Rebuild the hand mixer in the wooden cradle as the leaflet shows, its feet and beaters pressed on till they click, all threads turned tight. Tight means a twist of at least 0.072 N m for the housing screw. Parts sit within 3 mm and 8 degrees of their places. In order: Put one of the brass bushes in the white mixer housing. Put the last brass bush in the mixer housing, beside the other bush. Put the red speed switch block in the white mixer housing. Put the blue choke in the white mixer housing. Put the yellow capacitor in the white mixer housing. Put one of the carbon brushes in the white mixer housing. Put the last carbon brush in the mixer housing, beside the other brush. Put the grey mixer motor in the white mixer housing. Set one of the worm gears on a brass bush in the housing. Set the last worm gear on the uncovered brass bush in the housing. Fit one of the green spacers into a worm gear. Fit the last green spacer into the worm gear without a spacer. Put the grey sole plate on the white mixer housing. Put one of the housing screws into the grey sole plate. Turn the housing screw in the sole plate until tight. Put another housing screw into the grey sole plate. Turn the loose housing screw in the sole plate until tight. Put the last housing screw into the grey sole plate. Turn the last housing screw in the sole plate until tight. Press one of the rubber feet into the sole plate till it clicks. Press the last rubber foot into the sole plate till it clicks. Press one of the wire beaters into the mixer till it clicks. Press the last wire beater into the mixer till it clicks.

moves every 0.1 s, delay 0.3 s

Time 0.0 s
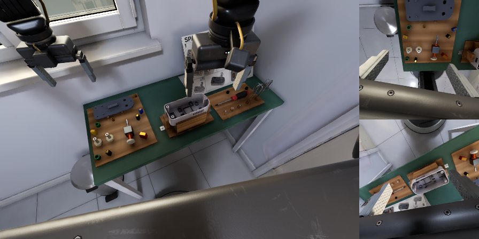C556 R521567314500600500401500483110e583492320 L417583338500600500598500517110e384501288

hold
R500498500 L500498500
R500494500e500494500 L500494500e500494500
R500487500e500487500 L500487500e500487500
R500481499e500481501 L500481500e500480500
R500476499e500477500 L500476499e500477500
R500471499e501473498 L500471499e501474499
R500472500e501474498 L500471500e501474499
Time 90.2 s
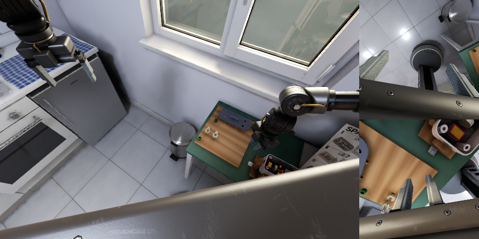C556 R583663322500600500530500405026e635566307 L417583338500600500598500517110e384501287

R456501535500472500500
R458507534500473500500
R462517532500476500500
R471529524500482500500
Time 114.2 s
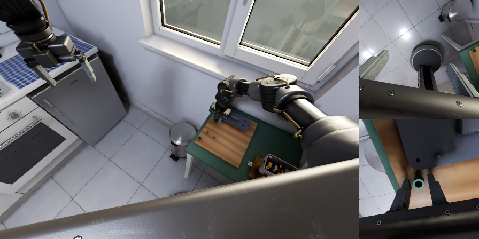C556 R558697375500600500583500444020e580589332 L417583338500600500598500517110e384501287

hold
R500494500
R500485500
R500470501
R500458500
R500448500
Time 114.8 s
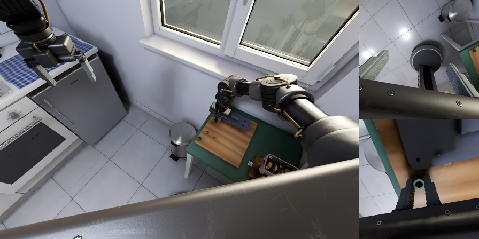C556 R558695375500600500583500444020e582588332 L417583338500600500598500517110e384501287

R501444498
R505444494500501500500
R512449486e532467497
R524463474499502500500
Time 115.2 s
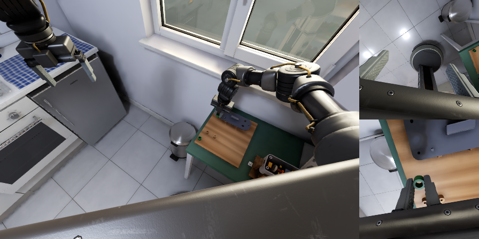C556 R558676375500600500583500444020e592576334 L417583338500600500598500517110e384501287

R535478461499503500500
R543492452499504500500
R546497449499505500500
R547500447499505500500
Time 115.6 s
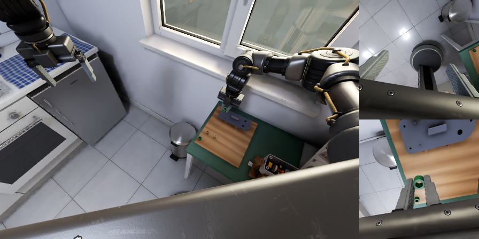C556 R566661366500600501582500442020e608566330 L417583338500600500598500517110e384501287

R547501447499504500500
R546501448500504500500
R546500449500504500500
R546500448500504500500
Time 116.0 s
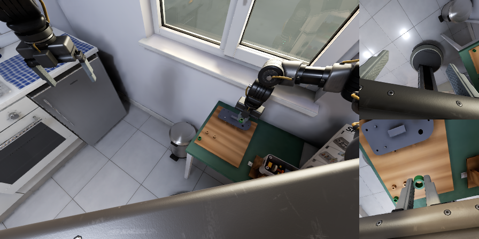C556 R584660346500600500578500437020e628565314 L417583338500600500598500517110e383501287

R546500449499504500500
R546500448499505500500
R546500448499505500500
R546500448500504500500
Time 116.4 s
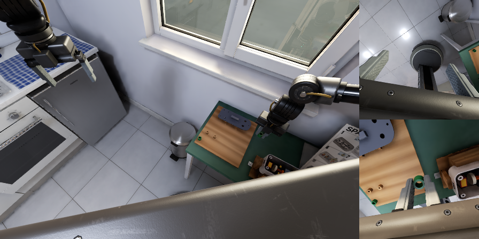C556 R602660326500600501574500433020e645562294 L417583338500600500598500517110e383501288

R546500448500504500500
R545500449500504501500
R543499451500504501500e511478441 Le500500500
R537499459500504500500e506482450
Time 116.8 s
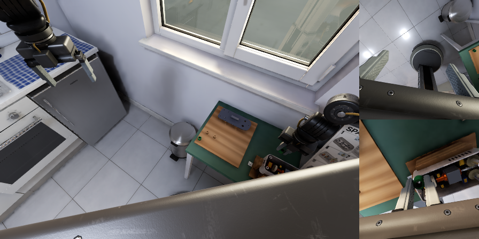C556 R620660305500600500570500429020e655555271 L417583338500600500598500517110e384501287

R530500467e503487461
R520503478500502500500
R511504488
R505504495
